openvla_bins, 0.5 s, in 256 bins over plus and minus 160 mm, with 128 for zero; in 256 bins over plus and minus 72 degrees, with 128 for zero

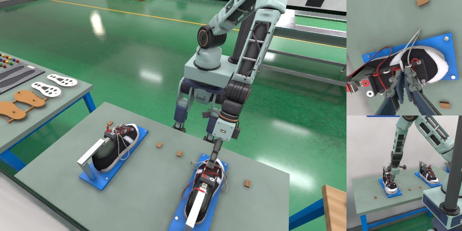R 147 179 651, -23 91 34, 40 -23 89, 4. Base. Camera 698, 2 -71 -71

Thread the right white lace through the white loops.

127 132 129 128 128 128 36 128 128 128
